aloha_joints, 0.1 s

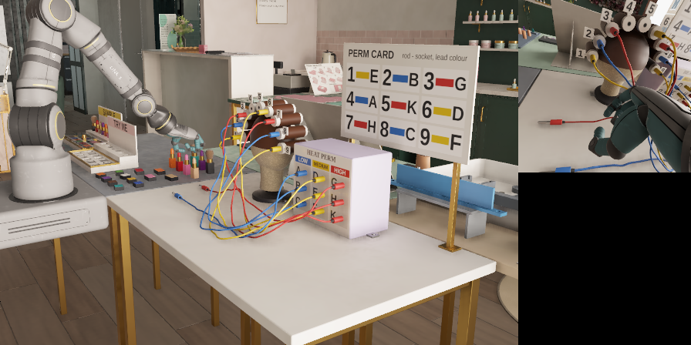R joints -58 15 -42 132 37 -8 23, 490 116 145, 25 39 -88, 85 -53 1, 11, tips 14 23 90, 14 56 92, 6 36 63. Torso joints 580. Base. Camera -204 -1298 486, 53 81 -25, 83 -55 0
[-1.005, 0.262, -0.737, 2.295, 0.642, -0.134, 0.401, 0.14, 0.014, 0.023, 0.090, 0.014, 0.056, 0.092, 0.006, 0.036, 0.063, 0.580, 0.000, 0.000, 0.000]

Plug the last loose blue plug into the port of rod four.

[-0.458, 0.289, -0.232, 2.324, 0.012, -0.268, 0.795, 0.14, 0.014, 0.022, 0.090, 0.014, 0.057, 0.092, 0.006, 0.036, 0.062, 0.580, 0.000, 0.000, 0.000]
